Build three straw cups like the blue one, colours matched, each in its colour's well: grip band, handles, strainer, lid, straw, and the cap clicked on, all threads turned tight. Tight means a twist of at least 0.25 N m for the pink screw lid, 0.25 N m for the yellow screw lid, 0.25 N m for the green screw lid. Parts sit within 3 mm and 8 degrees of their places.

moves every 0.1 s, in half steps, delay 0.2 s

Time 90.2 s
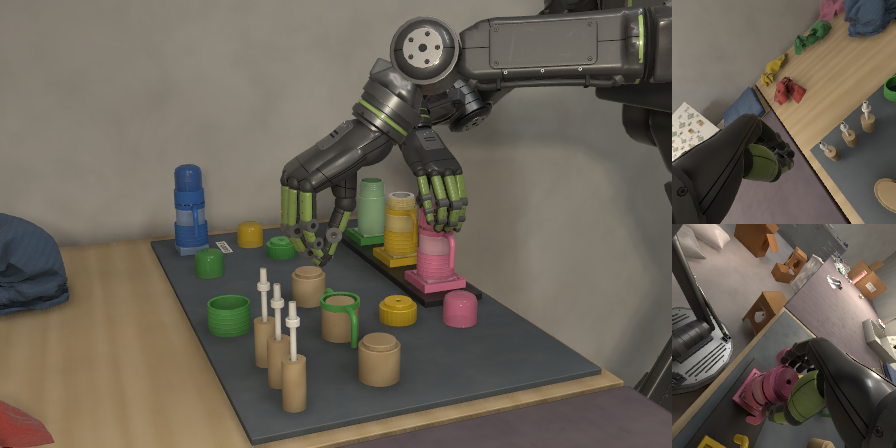C517 R539585548500600502554501416065t515507624i521587626m504587625r487587622l472589609e560551631 L494565445500600500598500519000t515459624i522449626m504450625r488449621l472447610e594509434

R501498499500478500500
hold
hold
R501498501500500500500
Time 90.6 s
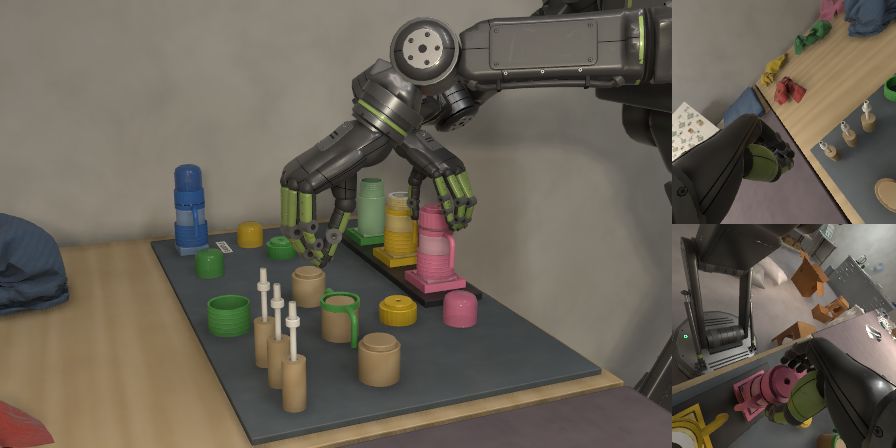C517 R539584548501600501582500443065t515507624i521587626m504587625r487587622l472589609e552549622 L494565445500600500598500519000t515459624i522449626m504450625r488449621l472447610e594509434

hold
R501498499500502500500t500506500i500496499m500495500r500495500l500496500
R503498500500508500500
R501498501500508500500t500505500i500495500m500495500r500495500l500496500
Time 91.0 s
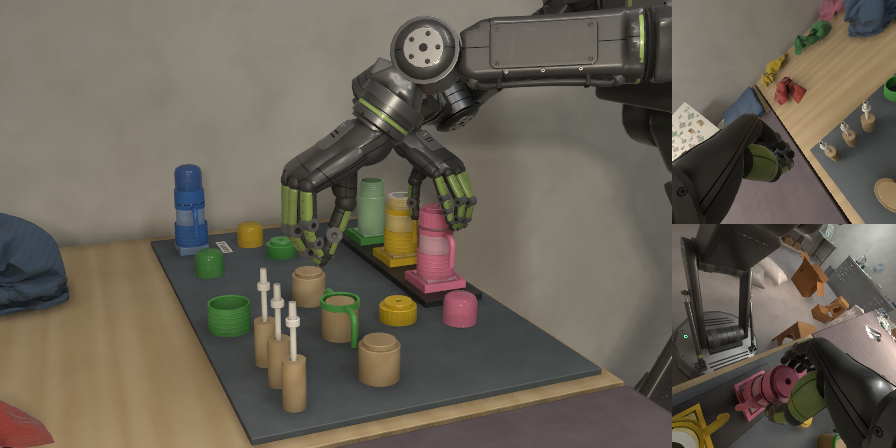C517 R539584548501600501582500443064t515507624i521586626m504586625r487587622l472588609e552549622 L494564445500600500598500519000t515459624i522449626m504450625r488449621l472447610e594509434

R501498501500506500500t500499500i500494500m500495500r500495500l500496500
R503498500500506500500m500495500r500495500l500496500
Ri500495500m500495500r500495500l500496500
R503498500499504501500i500495500m500495500r500495500l500497500
